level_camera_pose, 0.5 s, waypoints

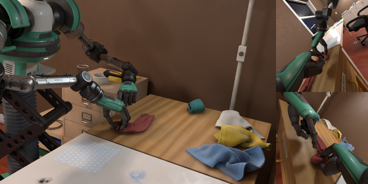R -48 474 974, 16 99 3, 97 -16 18, 8, tips 16 39 121, 20 60 124, 4 64 124, -13 62 122, -28 64 109. L -35 465 1088, -1 90 -44, 2 44 90, 0, tips 33 -78 95, 28 -110 121, 5 -41 64, -10 -37 59, -22 -38 54. Base. Camera 670, 2 33 94, 100 -7 0
R488619493516599503597484518008t500500500i500500500m500500500r500500500l500500500 L491616522499590456502544590000t500500500i500500500m500500500r500500500l500500500 B500500500

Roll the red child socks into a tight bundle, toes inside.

R488618493511599502598489518000t501504499i500495499m500495499r500496500l501495500 Lt500499500
